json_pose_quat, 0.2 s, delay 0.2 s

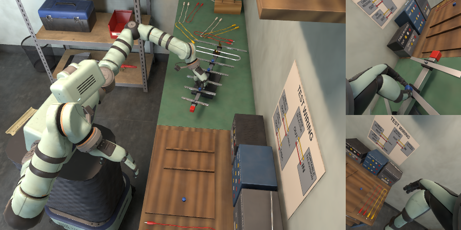R 483 -264 454, 0 0 -100, 100 0 0, 81, tips 13 -10 103, 18 89 104, 3 90 105. L 548 441 118, 1 0 -100, -95 31 -1, 4, tips 13 -27 105, 13 -50 106, 6 -38 53. Base. Camera 747 -603 1134, -20 62 -76, 95 31 -1
{"right": {"position": [0.483, -0.264, 0.454], "rotation": [0.002, -0.708, -0.706, 0.001], "gripper": 0.081, "thumb": [0.013, -0.010, 0.103], "index": [0.018, 0.089, 0.104], "middle": [0.003, 0.090, 0.105]}, "left": {"position": [0.548, 0.441, 0.118], "rotation": [0.003, -0.588, 0.809, -0.002], "gripper": 0.004, "thumb": [0.013, -0.027, 0.105], "index": [0.013, -0.050, 0.106], "middle": [0.006, -0.038, 0.053]}, "base": [0.000, 0.000, 0.000]}

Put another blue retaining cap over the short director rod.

{"left": {"rotation": [0.000, -0.588, 0.809, 0.003], "thumb": [0.013, -0.026, 0.105]}}
